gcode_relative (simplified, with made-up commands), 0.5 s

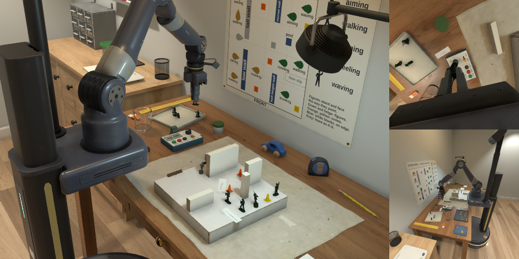R 531 151 187, 0 0 -100, -15 -99 1, 12. Base. Camera -451 -1126 861, 54 71 -45, 80 -60 2

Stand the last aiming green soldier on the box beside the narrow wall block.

G91 G1 X-27.4 Y-135.9 Z0.7 A0.2 B-0.1 C-21.5 S11.6
